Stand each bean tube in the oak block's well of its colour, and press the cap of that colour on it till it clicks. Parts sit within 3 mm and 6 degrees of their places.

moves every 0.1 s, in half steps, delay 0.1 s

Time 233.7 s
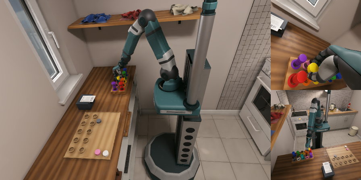C538 R445678522500600499424501565029t515523624i522567626m504567625e510554472

R529504598502520499500
R524518581502516499500
R515526554502510499500
R509526529
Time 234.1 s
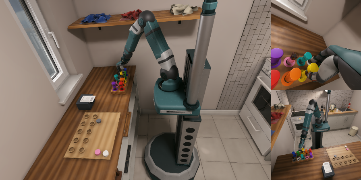C538 R450680541500600499433501574029t515523624i522567626m504567625e510558480

R504516511
hold
hold
hold
R503508501497508503500
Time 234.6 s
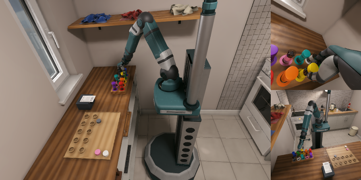C538 R451682543500600500434500575029t515523624i522567626m504567625e508560484

R503514501496512506500
R501514502497508503500
R500512500
R500510500
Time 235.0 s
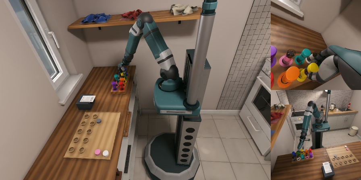C538 R451685543498600498438500578029t515523624i522567626m504567625e507561485

R500512500
R500514500
R500516500
hold
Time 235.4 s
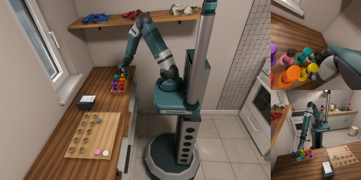C538 R451688543498600498438500578029t515523624i522567626m504567625e506563487

R500502500
hold
hold
Rt500504500i500497500m500499500
Rt500499500i500499500m500499500
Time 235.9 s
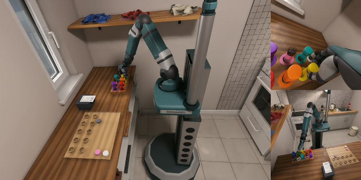C538 R451689543498600498438500578030t515523624i522567626m504567625e506563487

Rt500498500i500502500m500502500
Rt500496500i500504500m500505500
Rt500496500i500505500m500505500
Rt500498500i500506500m500505500
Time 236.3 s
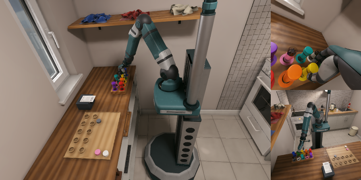C538 R451689543498600498438500578036t515519624i522570626m504570625e506563487

Rt500501500
Ri499502500
R500494500
R500484500
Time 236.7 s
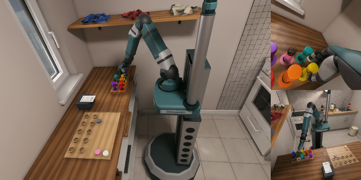C538 R451689543498600498438500578040t515519624i521575626m504574625e506563487

R500480500502498499500
R501482497503492497500
R501488497502492495500
R500494500501496497500
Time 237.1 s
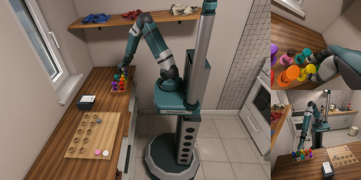C538 R451685543499600499435500576040t515519624i521575626m504574625e507561485

hold
R500500500
Rt500512500i500486500m500488500
hold
Rt500511500i500491499m500489500
